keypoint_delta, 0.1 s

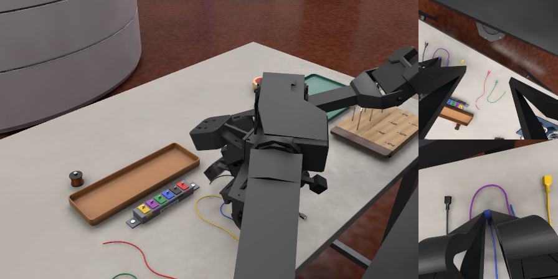R 119 615 620, 38 86 -34, -65 -1 -76, 8. L 80 417 408, 1 100 2, -54 2 -84, 66. Camera 627, 0 56 83, 100 0 0

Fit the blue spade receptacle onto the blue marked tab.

R499494500494502499501503506
